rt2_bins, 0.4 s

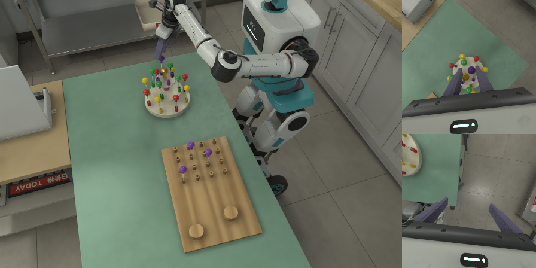R 370 -421 231, 0 0 -100, 0 -100 0, 128. L 516 -71 258, 26 -20 -94, -63 -78 -1, 40. Base. Camera 676 1048 1148, -18 -59 -79, -96 29 0

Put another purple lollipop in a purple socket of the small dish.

0 128 128 128 128 128 128 0 124 188 125 127 126 150 175 128 128 128
